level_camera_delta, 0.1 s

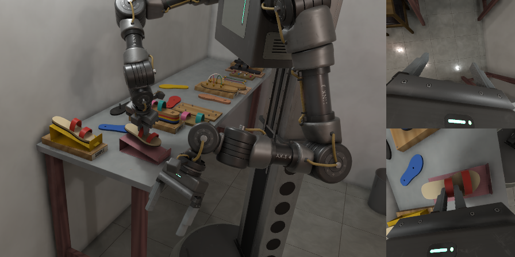R -137 587 1150, 0 89 46, 86 23 -45, 17. L -19 548 631, -36 86 -35, -71 0 71, 100. Base. Camera 690, 4 44 90, 100 -8 0

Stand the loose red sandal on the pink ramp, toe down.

R503508496500500500498 L500500500 B500500500
